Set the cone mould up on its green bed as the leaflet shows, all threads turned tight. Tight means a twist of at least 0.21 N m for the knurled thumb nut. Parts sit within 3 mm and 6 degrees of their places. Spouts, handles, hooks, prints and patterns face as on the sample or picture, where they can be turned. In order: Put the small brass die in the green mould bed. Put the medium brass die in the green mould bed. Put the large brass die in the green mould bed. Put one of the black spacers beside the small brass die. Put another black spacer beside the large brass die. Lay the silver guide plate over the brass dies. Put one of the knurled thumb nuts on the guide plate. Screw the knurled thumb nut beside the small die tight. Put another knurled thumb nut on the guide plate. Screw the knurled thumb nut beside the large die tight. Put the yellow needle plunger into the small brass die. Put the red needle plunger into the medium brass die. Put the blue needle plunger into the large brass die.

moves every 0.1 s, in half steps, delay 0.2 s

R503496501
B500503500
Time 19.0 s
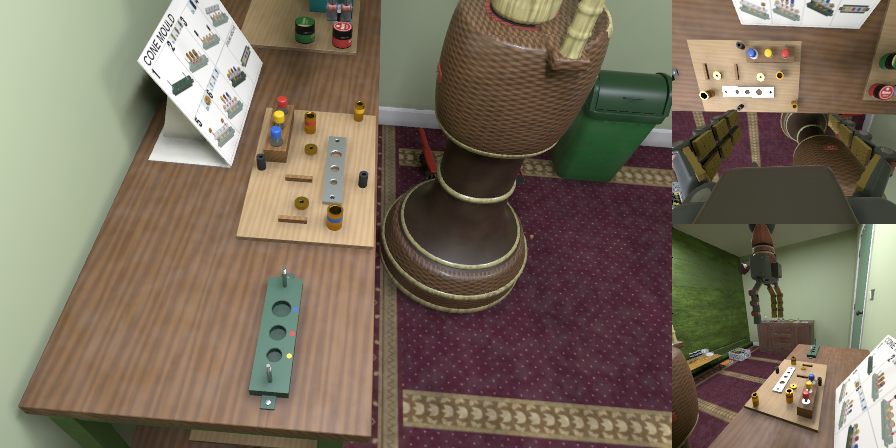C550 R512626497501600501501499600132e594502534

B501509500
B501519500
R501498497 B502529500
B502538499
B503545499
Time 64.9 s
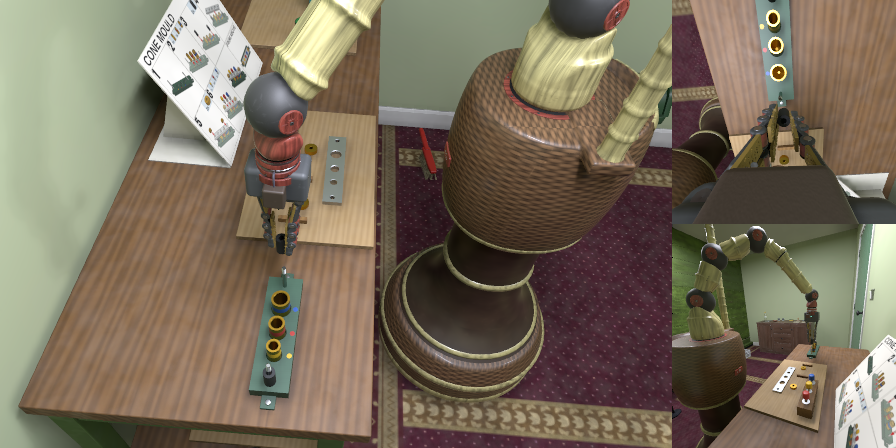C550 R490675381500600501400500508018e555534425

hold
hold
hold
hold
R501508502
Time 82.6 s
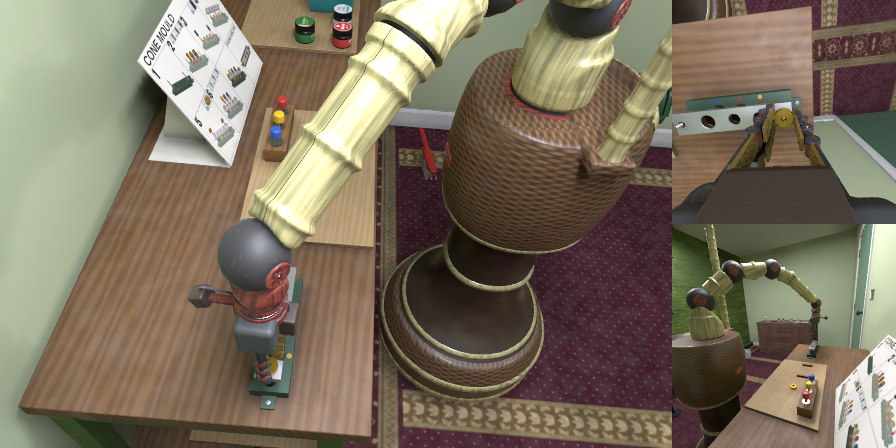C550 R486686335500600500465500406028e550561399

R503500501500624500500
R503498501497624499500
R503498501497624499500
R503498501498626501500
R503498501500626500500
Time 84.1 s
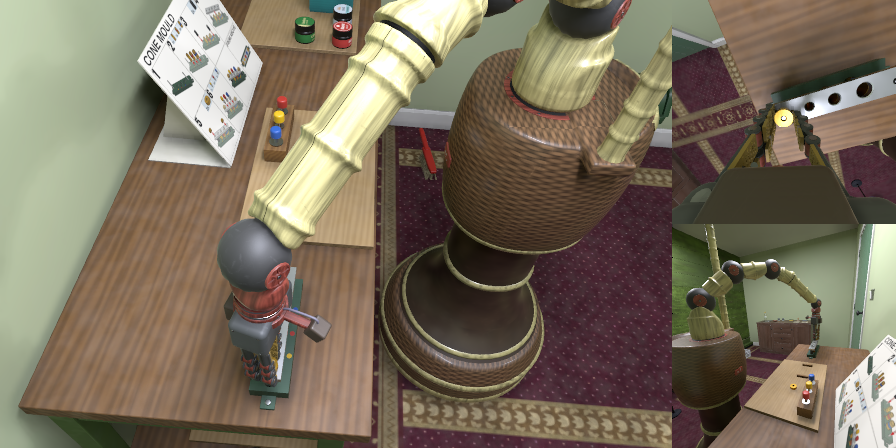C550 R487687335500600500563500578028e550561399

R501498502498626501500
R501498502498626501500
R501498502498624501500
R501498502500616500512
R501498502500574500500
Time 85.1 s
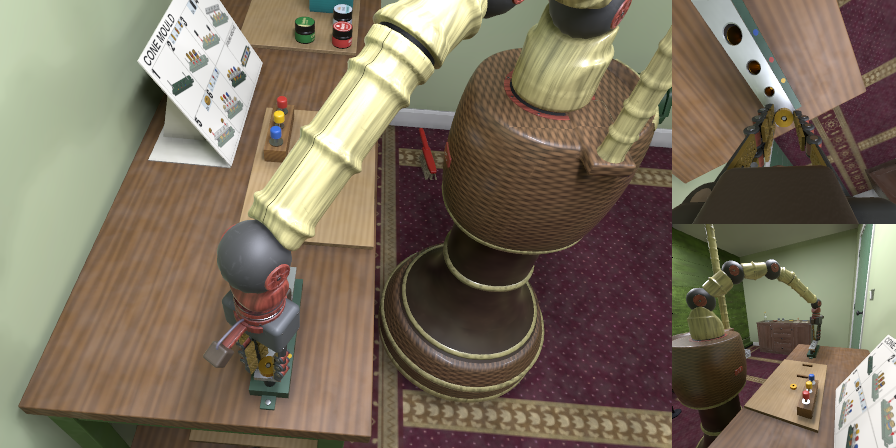C550 R486687334500600501584500446040e550562398

R503494503498450501500
R503496503500404500500
R503496501501380502500
R503496501501376502500
R503494503500378500500
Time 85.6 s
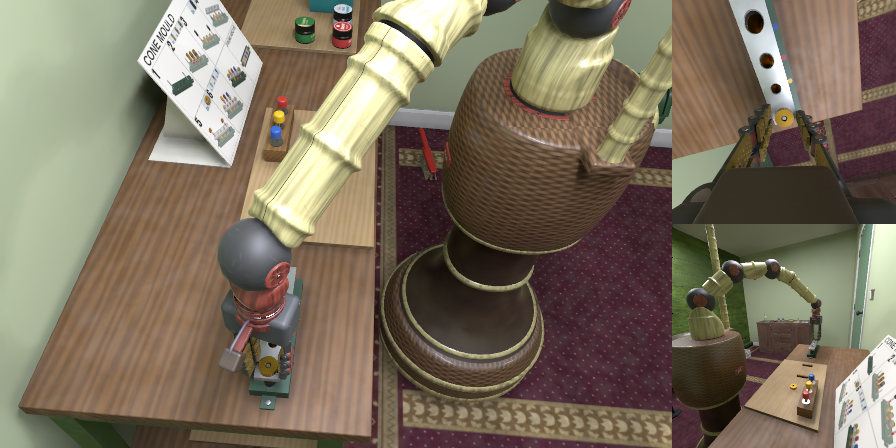C550 R486687335500600500599500489040e550561398

R503496503500378500500
R501496504501376502500
R501496502501376502500
R503496501500376500500
R503496503500376500500
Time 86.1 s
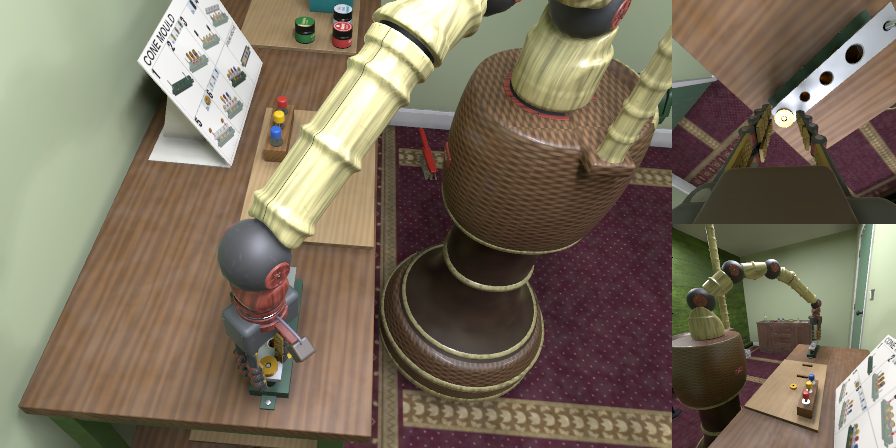C550 R486687335500600500553500585040e550561399

R501496504501376502500
R501494502501378502500
R503496501501378502500
R503496501500376500500
R503496503500376500500
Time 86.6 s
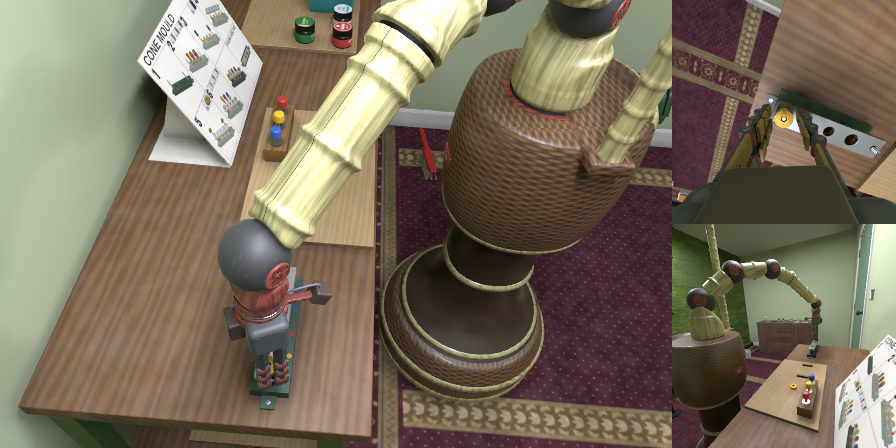C550 R486687334500600500437500578040e550561398

R501494504501376502500
R501494504501378502500
R503494501501378502500
R503496501500376500500
R503496501500376500500
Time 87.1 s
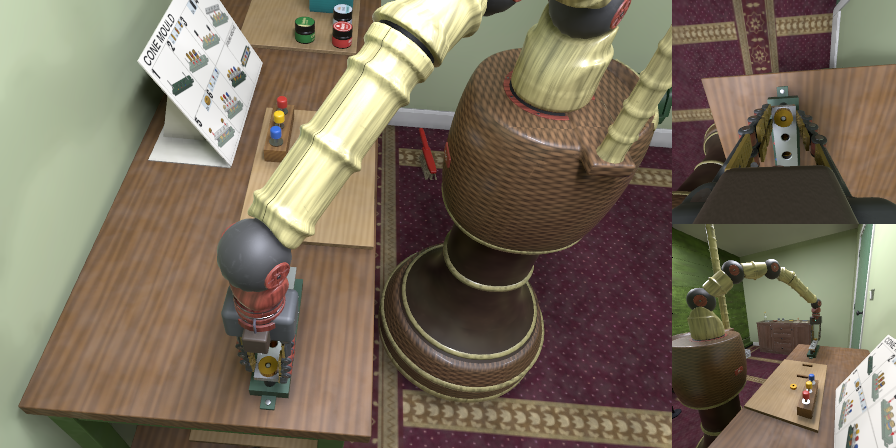C550 R486687335500600500401500488040e550561398

R501496504500376500500
R503496501499376503500
R503494501499378503500
R503494503501378502460
R503496503500376500500
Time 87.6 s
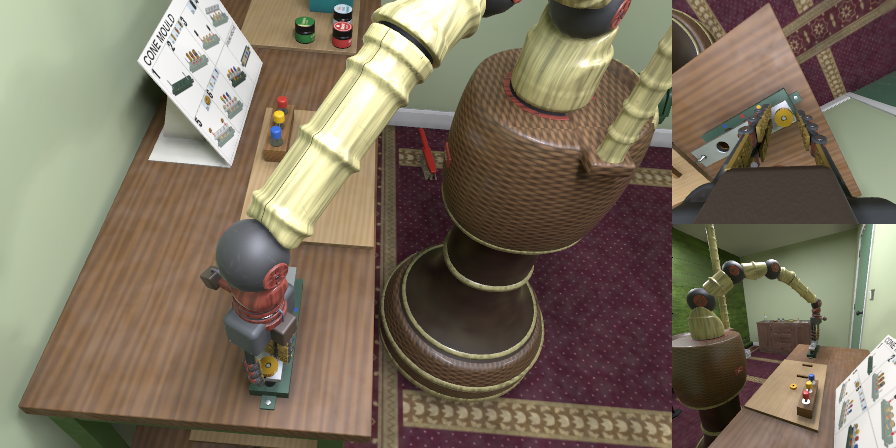C550 R486687334500600500478500402040e550561399

R503498501500384500500
R501496502500426500500
hold
hold
hold
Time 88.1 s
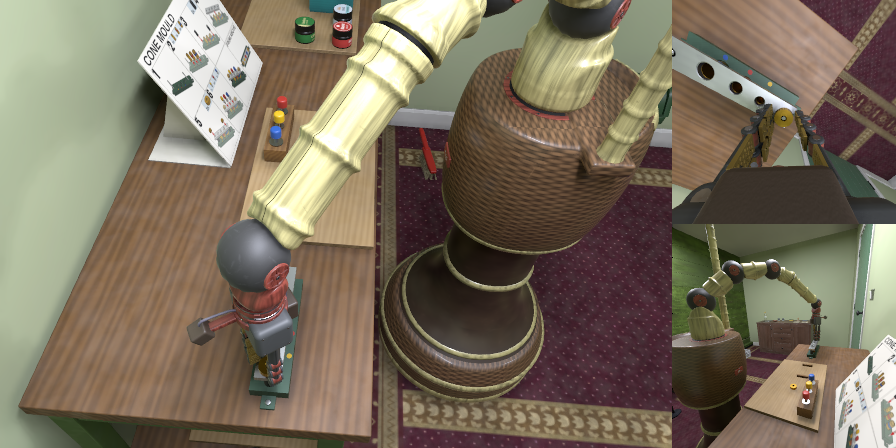C550 R486687334501600500553500415029e550561398

hold
hold
R503494503
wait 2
R503492503500548500500
R503494503500598500500
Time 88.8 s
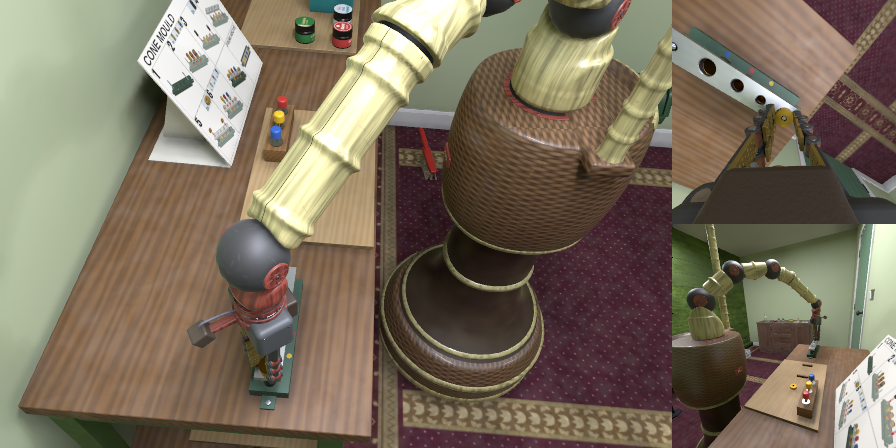C550 R486687334500600500553500415028e550561399

R503494503500622500500
R503494503500624500500
R503494503500624500500
R503494503499624498500
R503494503497624499500
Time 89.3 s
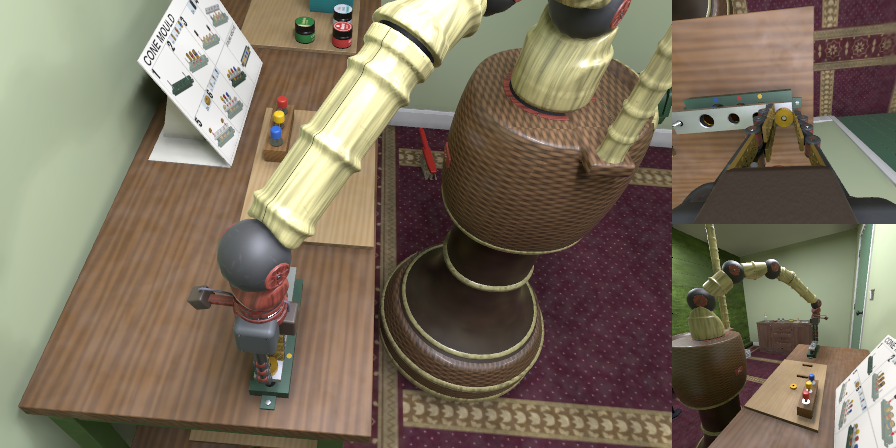C550 R486687335500600500466500406028e550561399

R503494501499624498500
R503494501499624498500
R503494501500622500500
R503494501500622500500
R503494501498624501500
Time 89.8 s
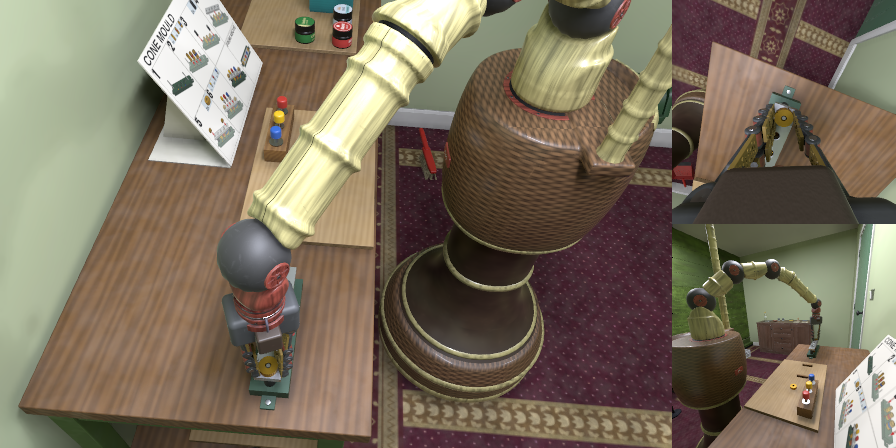C550 R487687335500600500400500501028e550561398

R503494501498624501500
R503494501497624499500
R503494501497624499500
R501494502497624499500
R501494502497624499500
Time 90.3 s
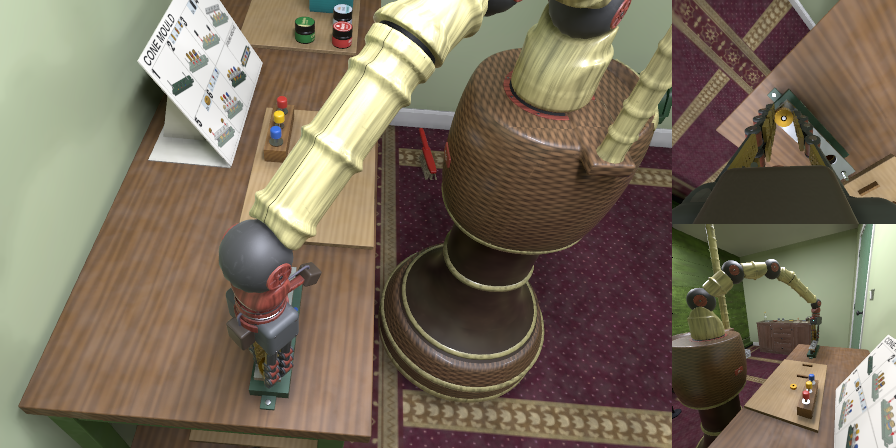C550 R487687335500600501457499590028e550561398

R501494502497624499500
R501494502498624501500
R501494502498624501500
R501494502498624501500
R501494504500622500500
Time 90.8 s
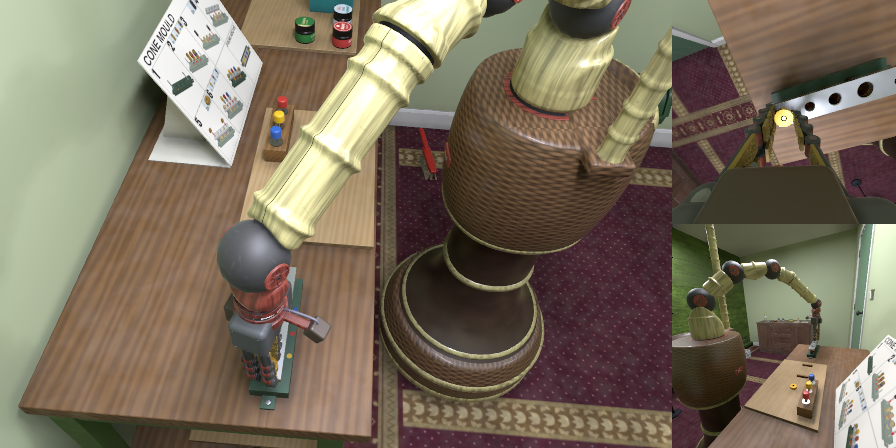C550 R487687335500600500554499584028e550561398

R501494504500622500500
R501494504500624500500
R503494503500624500500
R503494503500616500512
R503494503500574500500
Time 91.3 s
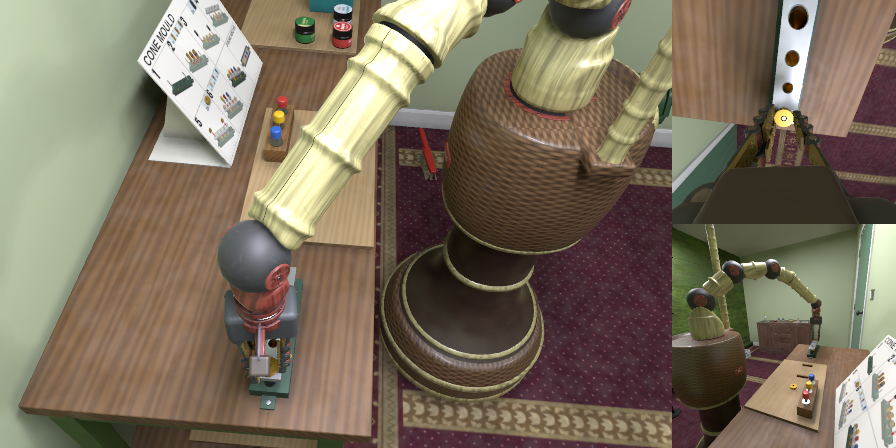C550 R487687334500600500597500477028e550561398

R503494503500528500500
hold
hold
hold
R503496501500492500500
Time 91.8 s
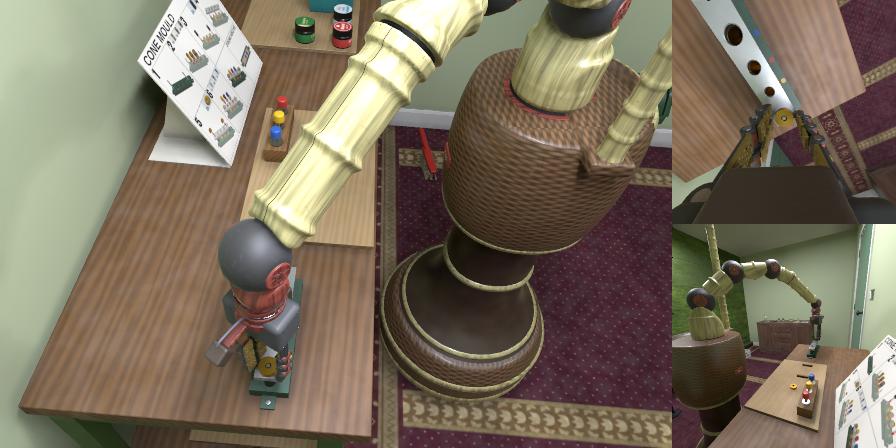C550 R487687335500600500585500447040e550561398

R503494501500450500500
R501494504498404501500
R501496504498382501500
R501496504501378502500
R503498503501376502500
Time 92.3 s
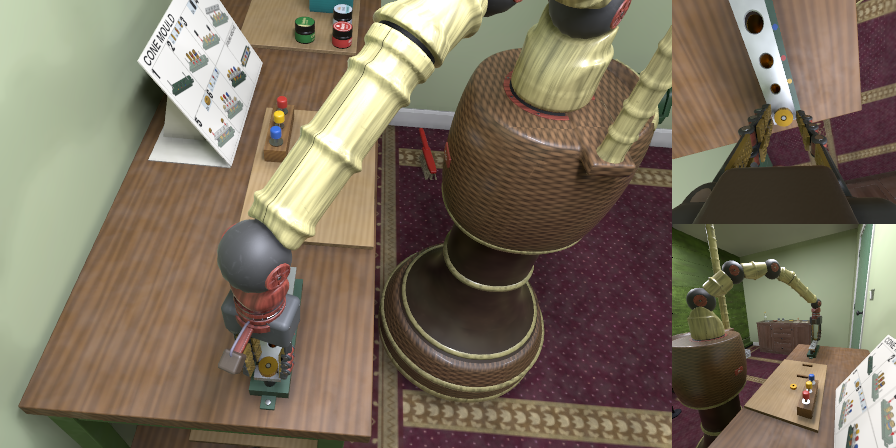C550 R486687335500600500599500490040e550560399

R503496501500376500500
R503496503500376500500
R501496504501376502500
R503496503501378502500
R503496501501378502500
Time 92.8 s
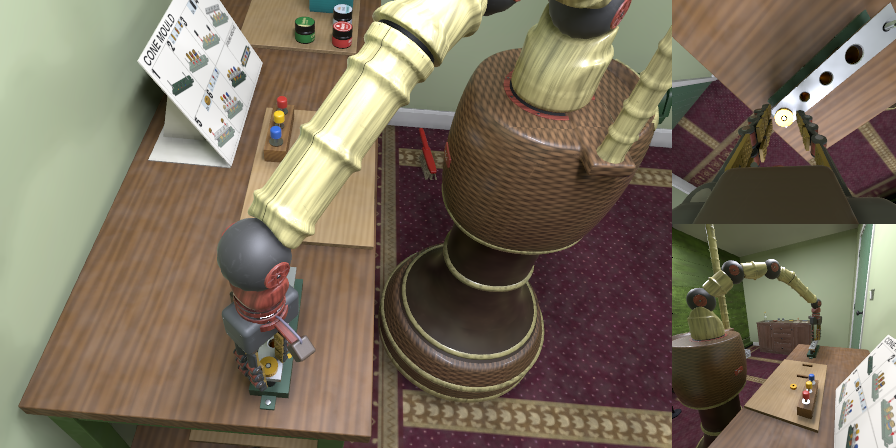C550 R487687335500600500543500591040e550561399

R503496501500376500500
R503496501500376500500
R501496502501376502500
R501494504501376502500
R503494503501378502500
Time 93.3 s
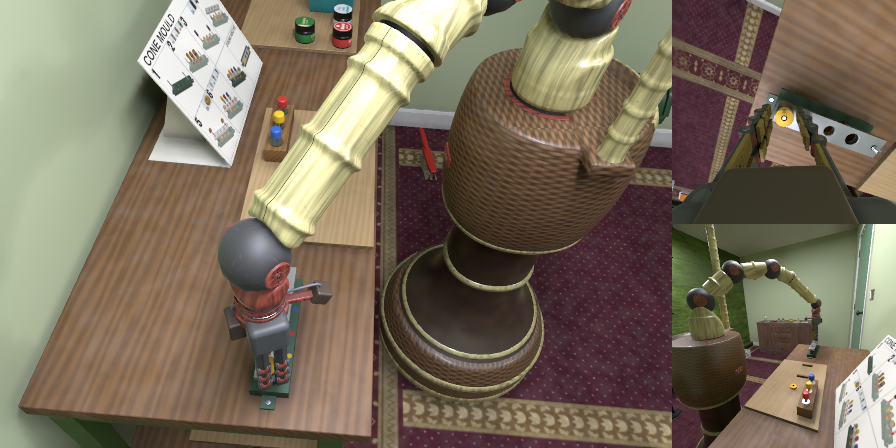C550 R487687334500600500446500584040e550561399

R503496501500378500500
R503496501500376500500
R501496504501376502500
R501494502501376502500
R503496503501376502500
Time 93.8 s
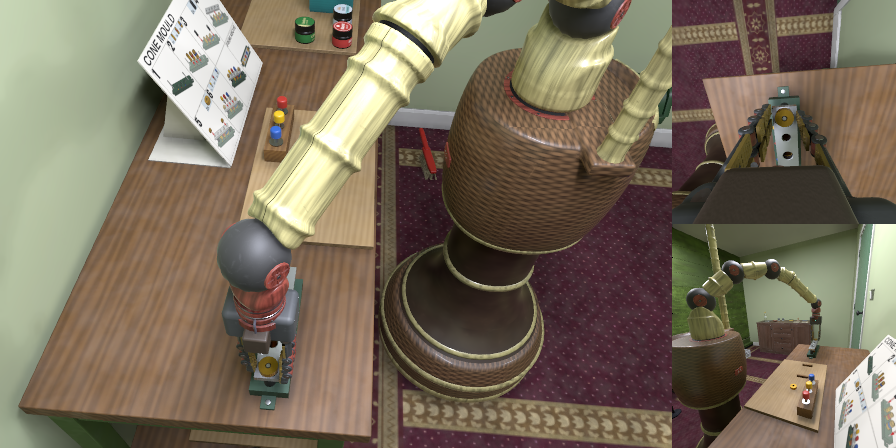C550 R486687335500600500403500477040e550561399

R503496501500378500500
R503496501500378500500
R501496502500376500500
R503496503499376503460
R503494503499376503500
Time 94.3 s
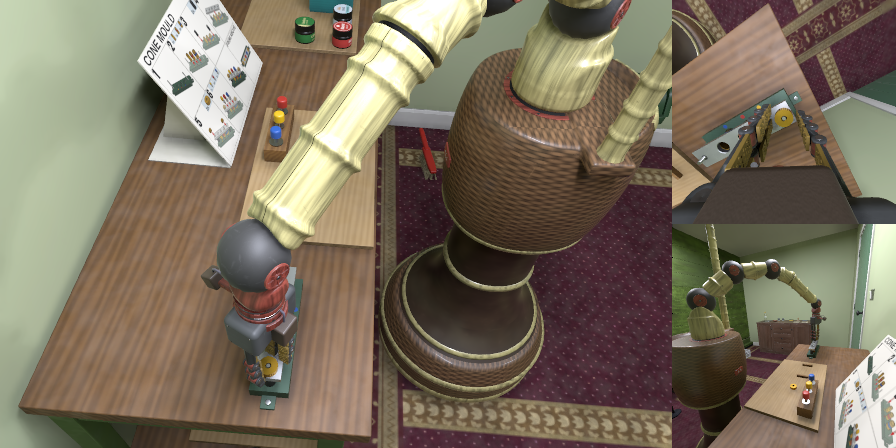C550 R487687335501600501479501402040e550561398

R503494503500386500500
R503496501500426500500
hold
hold
hold
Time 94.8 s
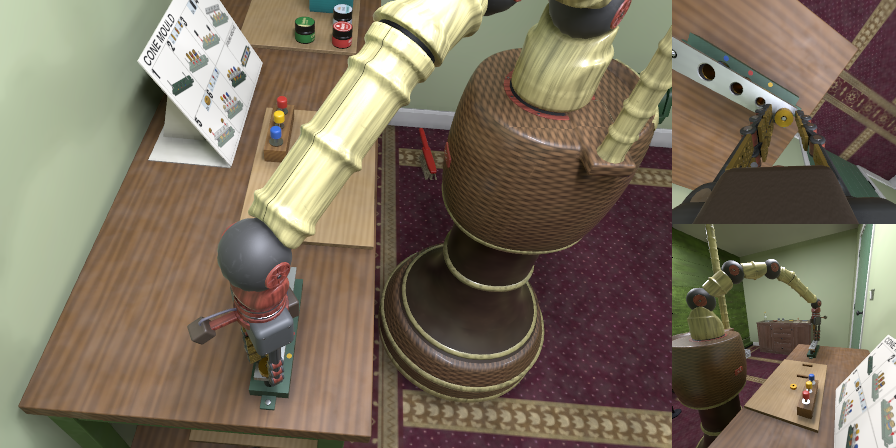C550 R487687335500600500553500415029e550561399

R503494503500550500500
R503496503500600500500
R503496503500622500500
R503496503499622498500
R503496503499624498500
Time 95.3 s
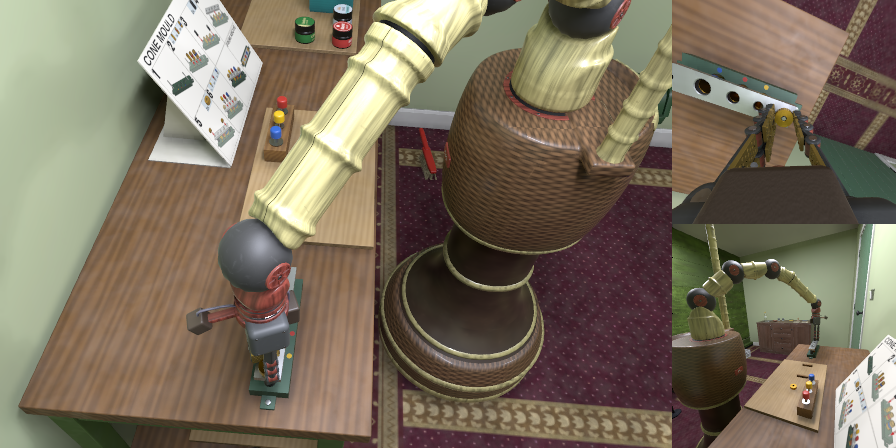C550 R487687335500600500510500401028e550561398

R503496503499624498500
R503496503500624500500
R503496503499624498500
R503496503497624499500
R503494503499624498500
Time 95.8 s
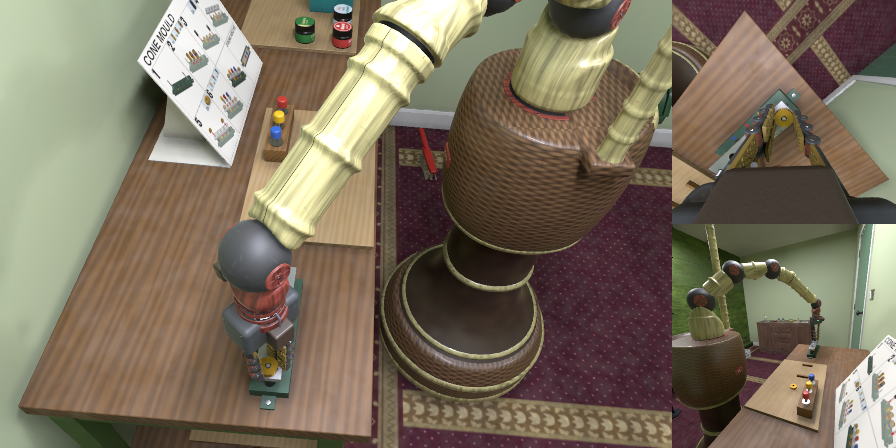C550 R487687335500600500415500448028e550561398

R503494503500624500500
R503494503499622498500
R503494503499622498500
R503494503499624498500
R503496503499624498500
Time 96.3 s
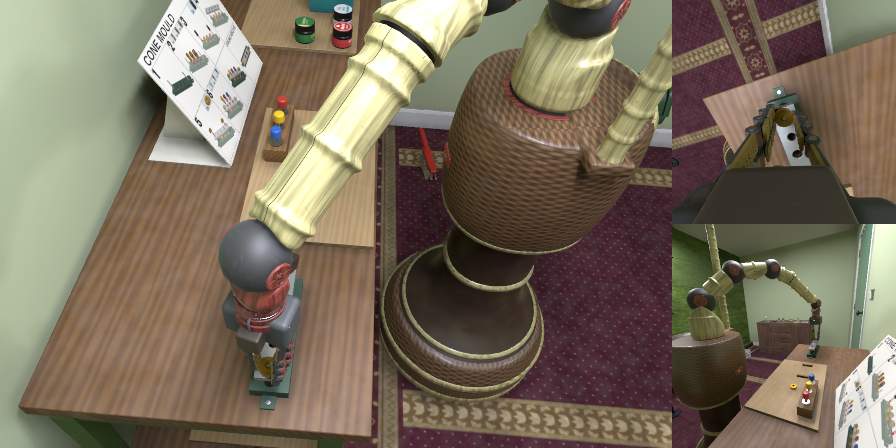C550 R486687335500600500416500554028e550561398

R503496503497624499500
R503496503497624499500
R503496503497624499500
R503494501499624498500
R503494501497624499500
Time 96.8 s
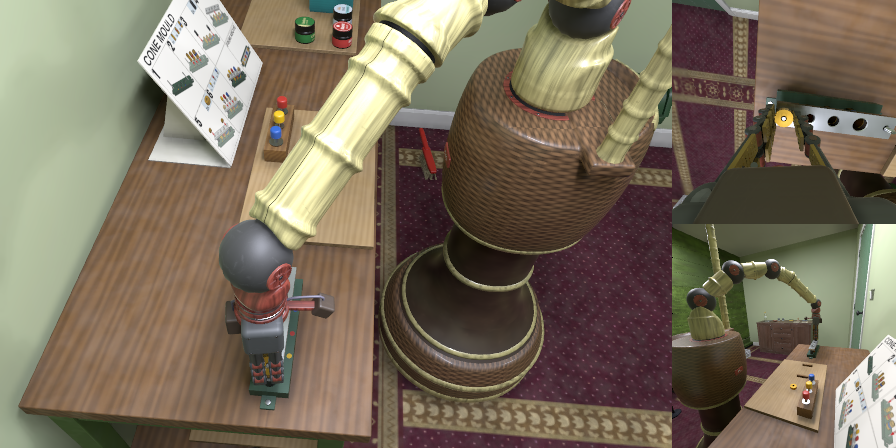C550 R487687335500600500523500597028e550561398

R503494501497624499500
R503496501500624500500
R503496501500624500500
R503496501500624500500
R503496503498624501500
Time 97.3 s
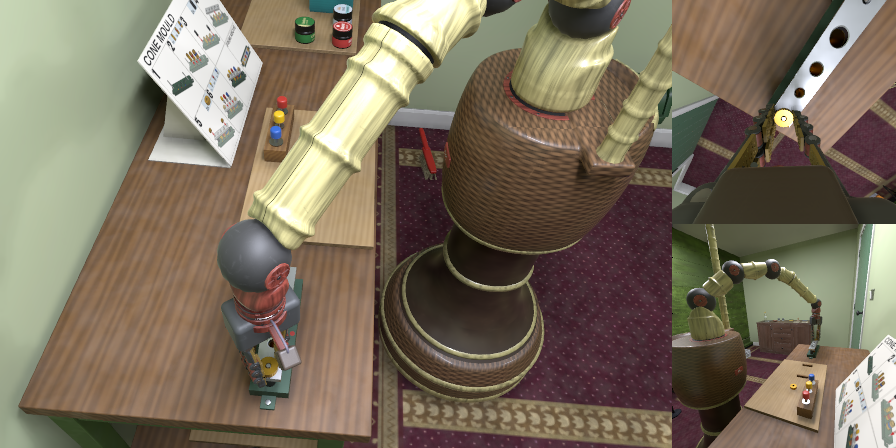C550 R487687335500600501595500532028e550561398

R503496503498614501512
R503494503499574498500
hold
R503496503500504500500
R501496502
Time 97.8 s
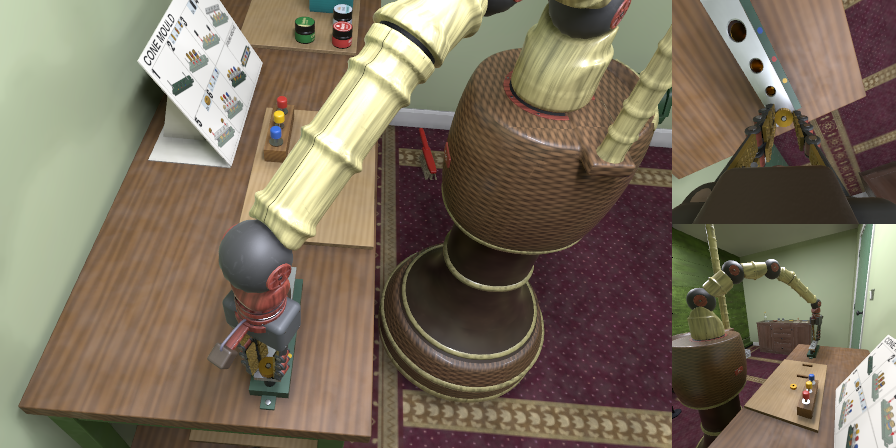C550 R487687335500600500585500447030e550561398

hold
R501496502500492500500
R501496504500450500500
R503494503498406501500
R503494501498382501500
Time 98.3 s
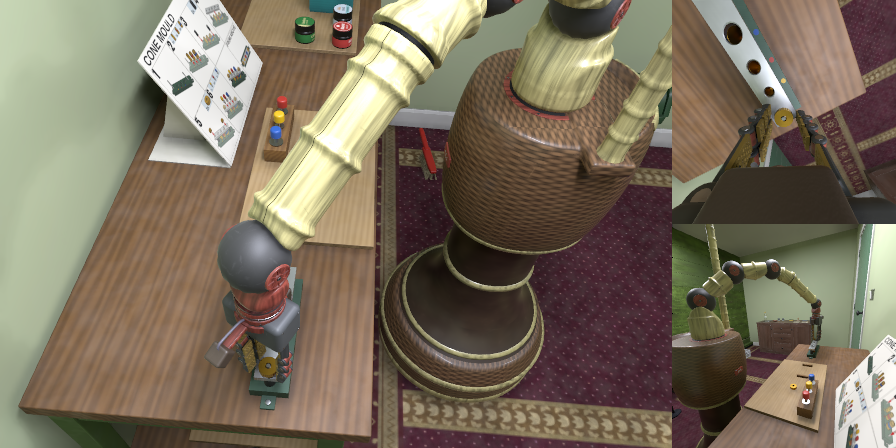C550 R487687335500600501591500459040e550561398

R503496501501378502500
R501498504501376502500
R503496503501376502500
R501494504500376500500
R503494501500378500460
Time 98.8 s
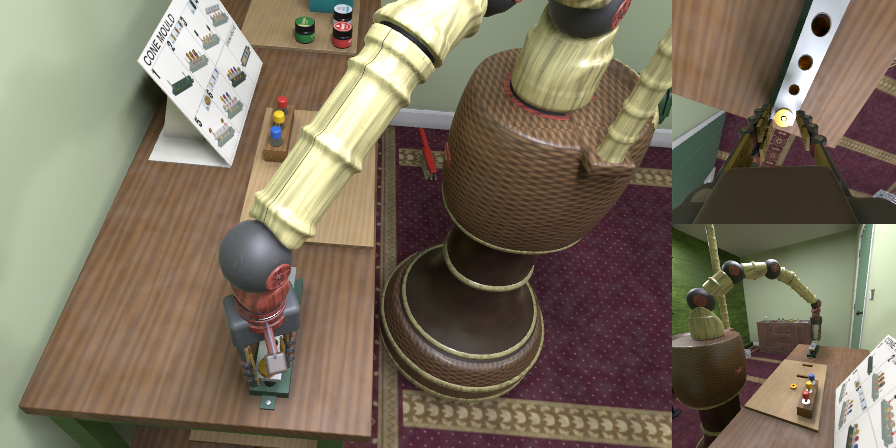C550 R487687335500600500578500563040e550561399

R503496501500378500500
R503496501501384502500
R501496504501426502500
R501496504500472500500
hold
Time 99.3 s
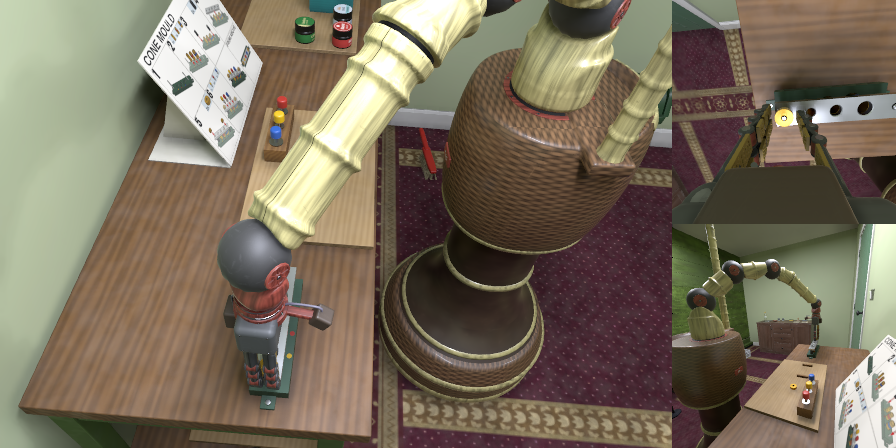C550 R487687335500600500494500600039e550561398

hold
R503496501
hold
hold
hold
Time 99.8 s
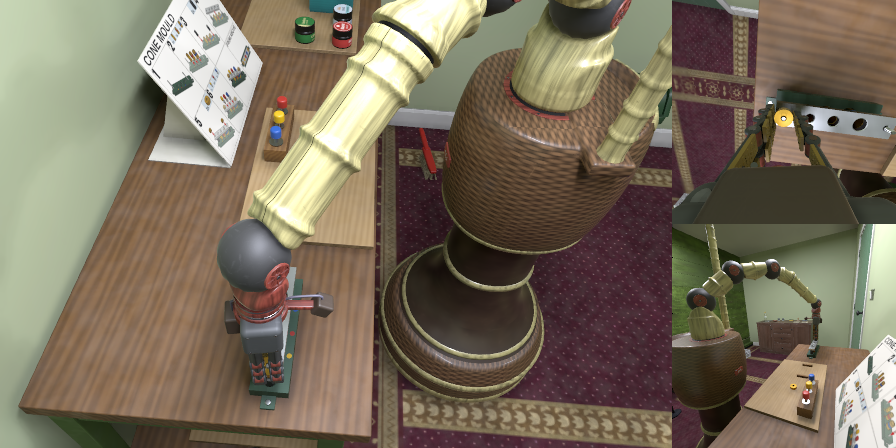C550 R487687335500600500489500599028e550561398

hold
R503496501500534500500
R503496501500568500500
R503496501500584500500
R503496501500584500500
R503496501500584500500
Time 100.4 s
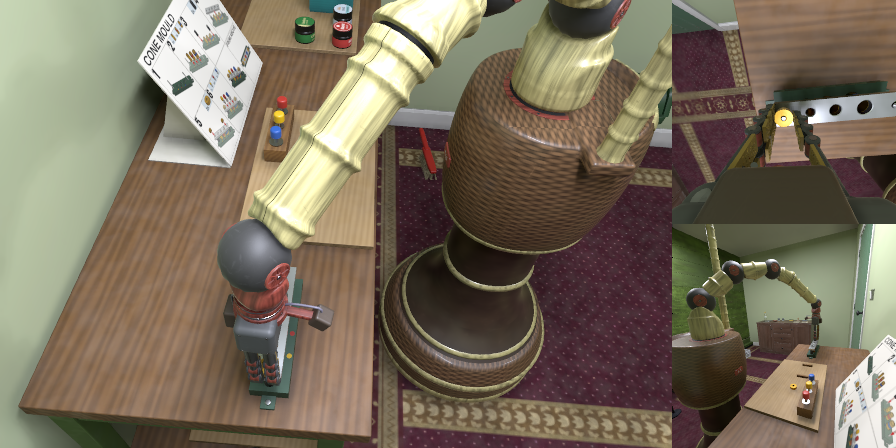C550 R487687335500600500528500596028e550561398

R503496501500582500500
R503496501500578500500
R501496502500572500500
R501496502498570501500
R501496502498568501500
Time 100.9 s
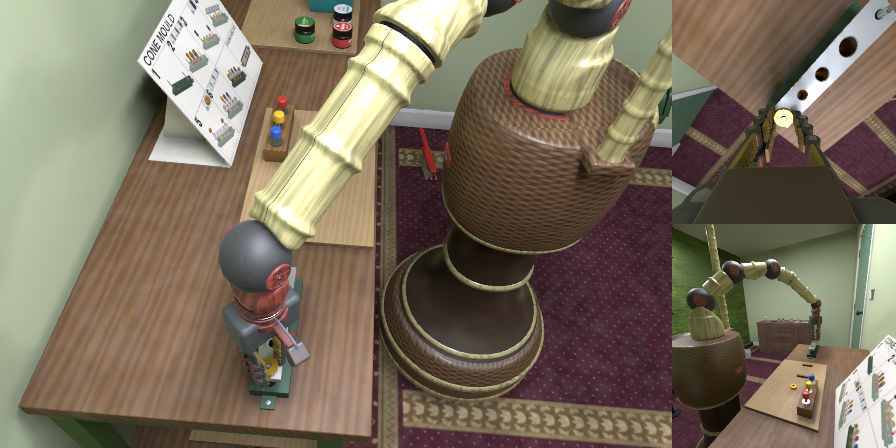C550 R487687335500600501585500553028e550561398

R501496502500568500500
R501496504499566498500
R503496503498554501500
R503496501498540501500
R503496501500526500500
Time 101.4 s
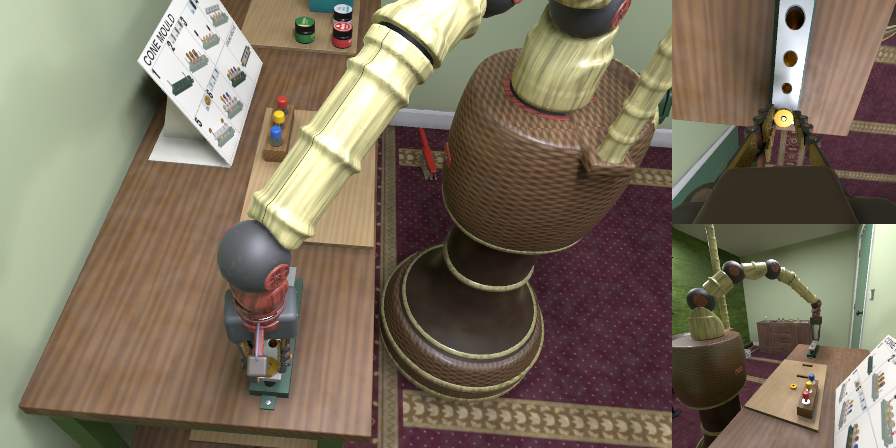C550 R487687335500600500600500496028e550561399

R501496504500516500500
hold
hold
R501496504500518500500
R501496504500534500500
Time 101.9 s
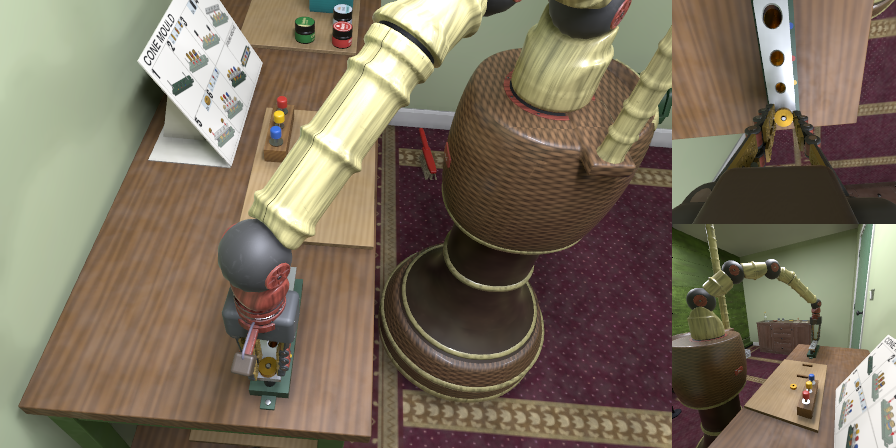C550 R487687334500600500599500486028e550561399

R501496504500532500500
R503496503500520500500
hold
hold
hold
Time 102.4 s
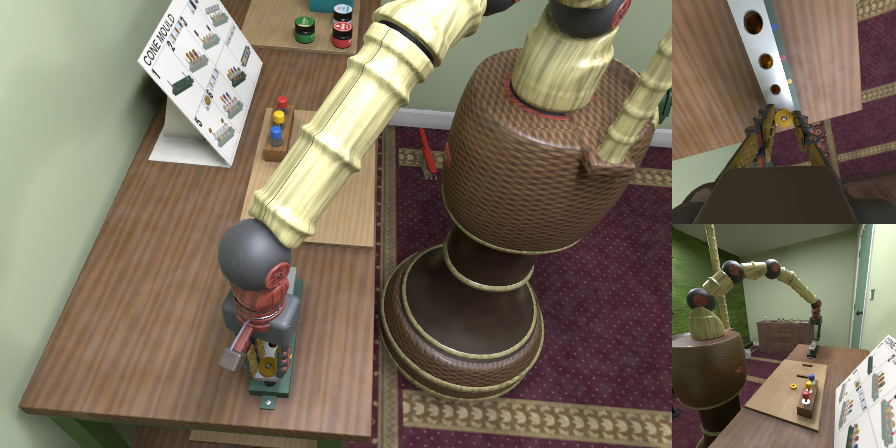C550 R487687335500600500594500467028e550561399

hold
hold
hold
hold
R503496501500500500511
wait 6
R501496504
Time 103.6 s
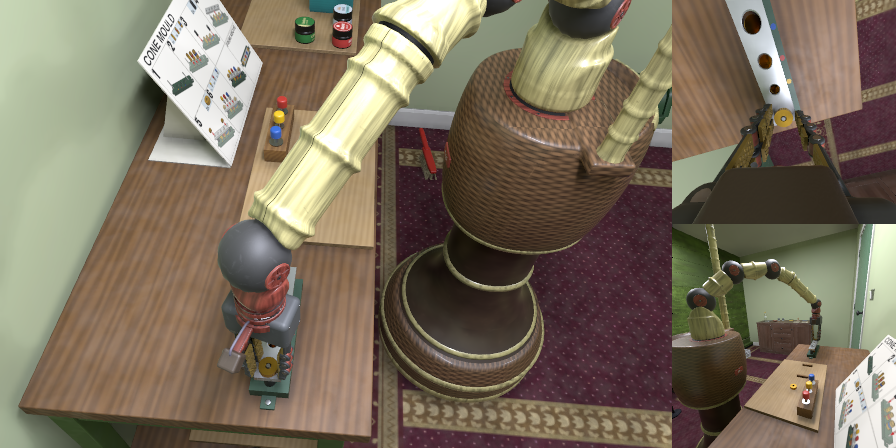C550 R487687334500600500594500467039e550561398

R501484504
R502464506
R504444522501488502506
R510440556501470502500
R511450586500454500500
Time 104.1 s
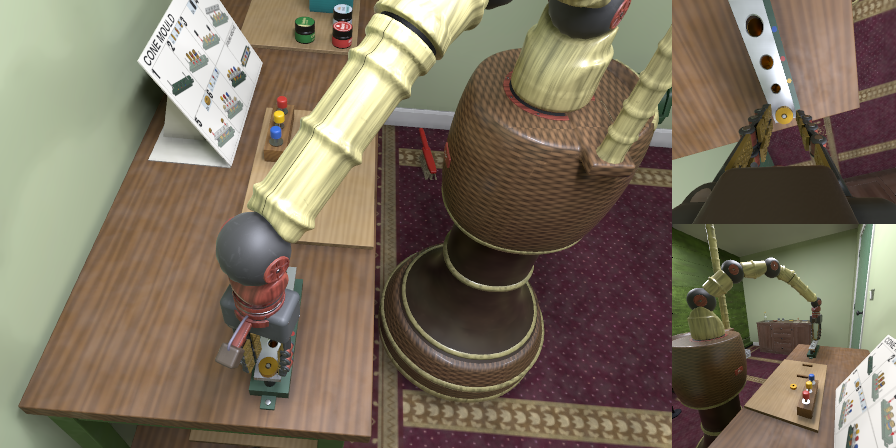C550 R487682336500600500595500470039e551556400

R513472607500444500500
R513492613502440499500
R515504613502438499500
R514508611502438499500
R513508613502438499500
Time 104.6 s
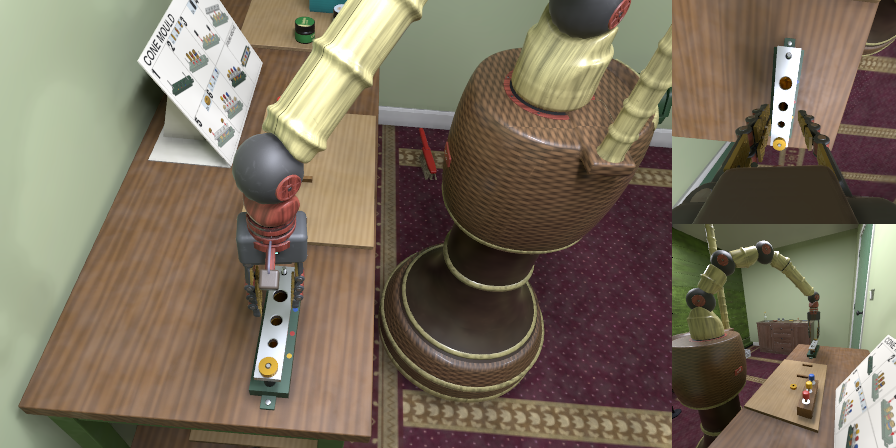C550 R490676365500600499597500524045e554541415

R513508613503438501500
R513508613503436501500
R515510613503436501500
R513508613502438499500
R515510613502438499500
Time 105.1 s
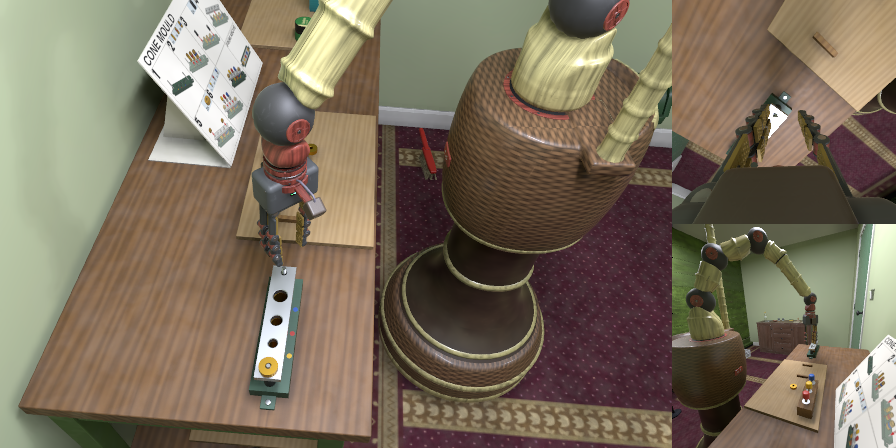C550 R492679392500600499573501569045e555533430

R513508613502438499500
R515510613503438501500
R513508613503438501500
R515510613503438501500
R513510613503438501500
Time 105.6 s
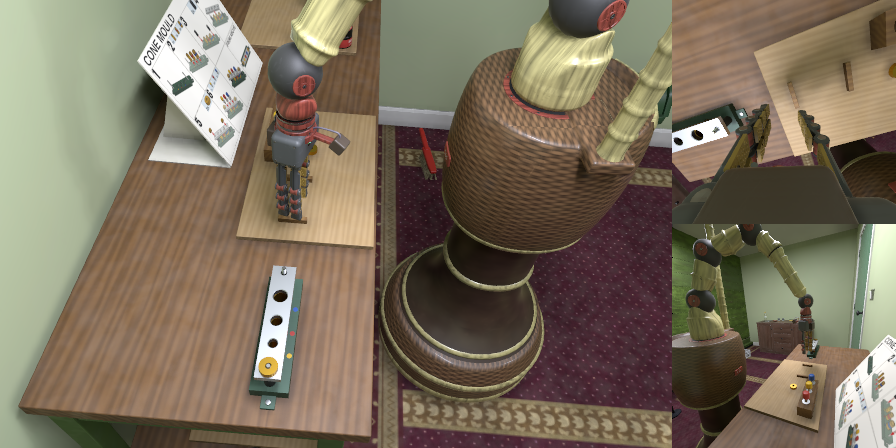C550 R495683424500600499519501598045e555529444

R513510613503438501500
R513510613502438499500
R513508613503436501500
R513508613503436501500
R511512610503440501500
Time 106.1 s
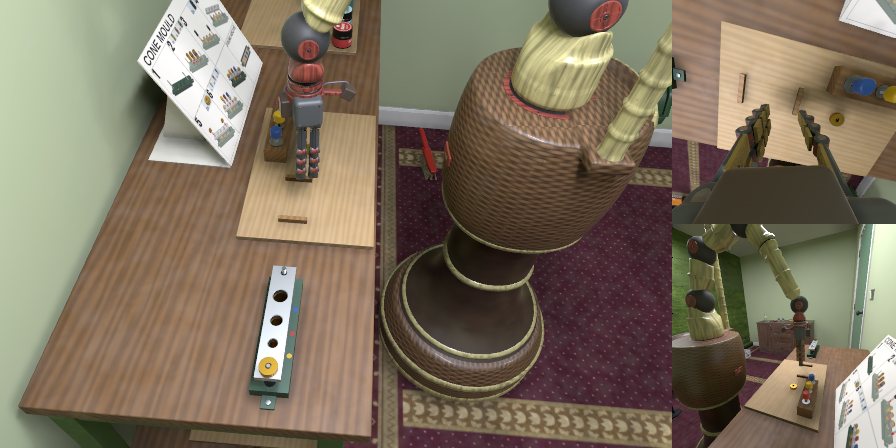C550 R498686454500600499463501593045e554528459

R512518605503442501500
R510524584503454501500
R506530552502472499500
R503526523502488499500
R502512506503496501500
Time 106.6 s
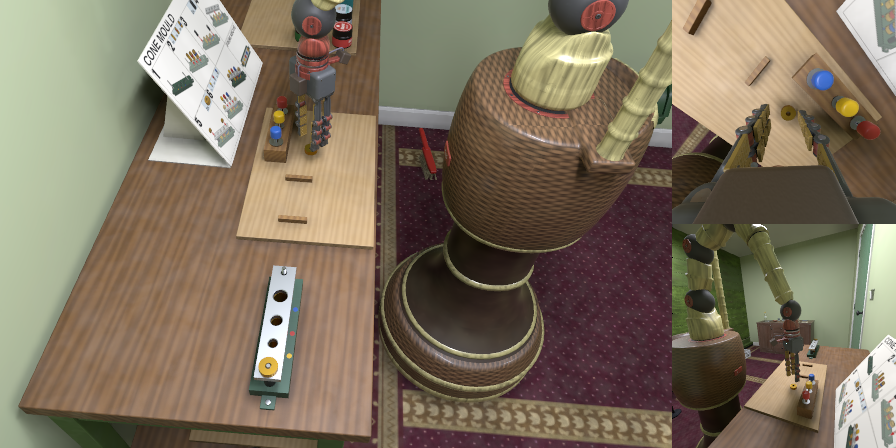C550 R500692474500600499431501572045e552531472

hold
R502496499
hold
R501498502
hold
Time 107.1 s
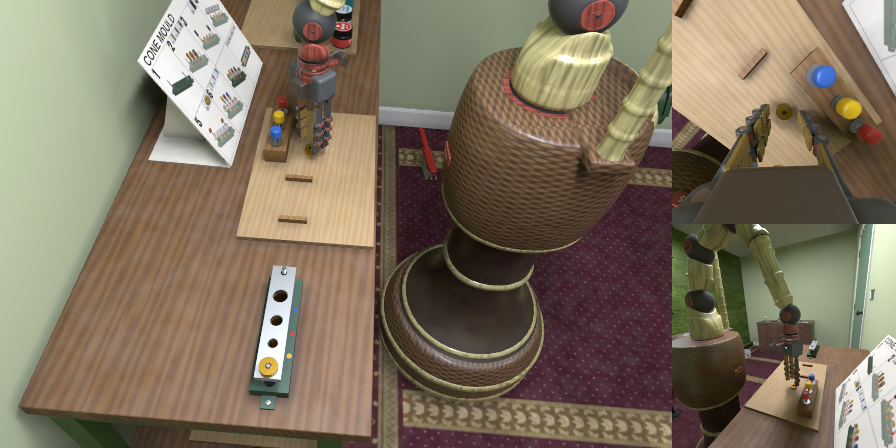C550 R500694474500600500429500571045e551532472

R499498503
Re482504498
hold
hold
R503510501
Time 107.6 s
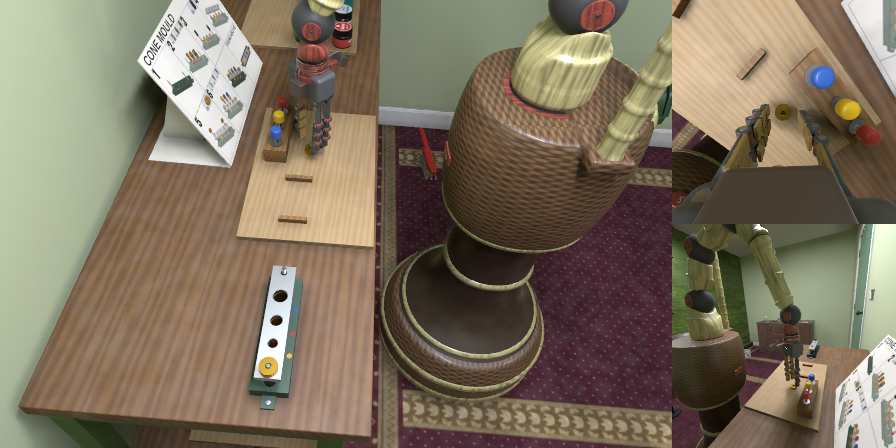C550 R499694475500600500429500571045e550532472

R504524500500500500474
R505532502
R503528501
R501514502
hold
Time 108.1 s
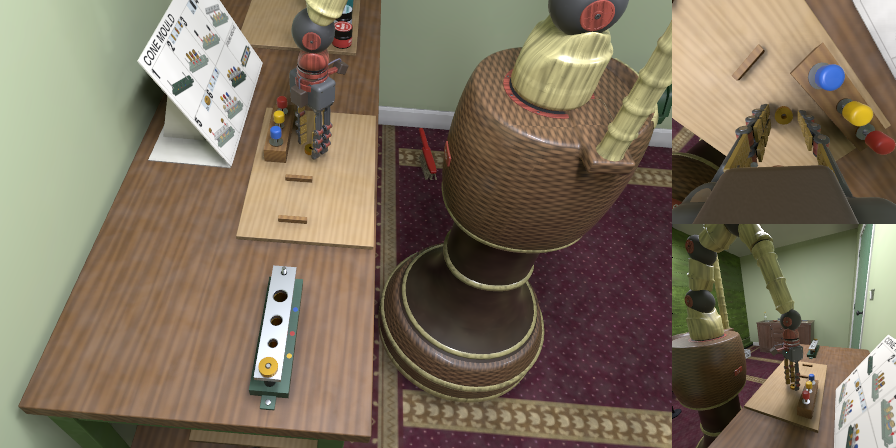C550 R500700475500600500429500571041e546536473

hold
hold
hold
R500478494500494500500
R500458483500484500500
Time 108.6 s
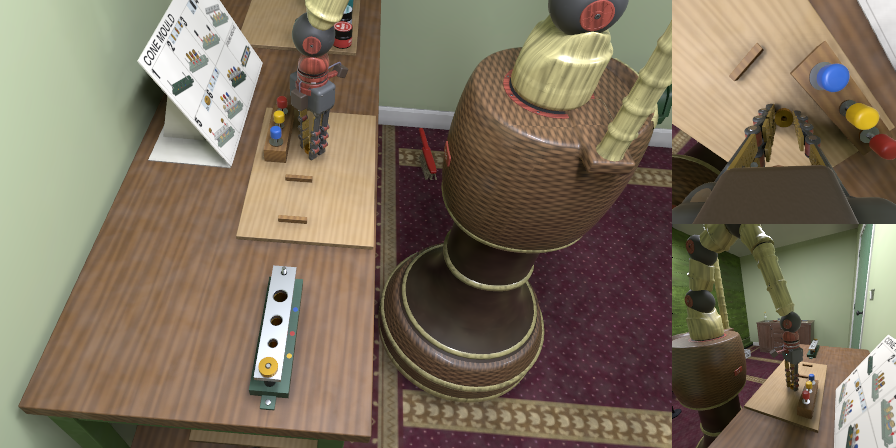C550 R500701475500600500429500571028e546537473

R499448453500460500500
R498454425500438500500
R496466409500426500500
R493474406500422500500
R495478407499420498500
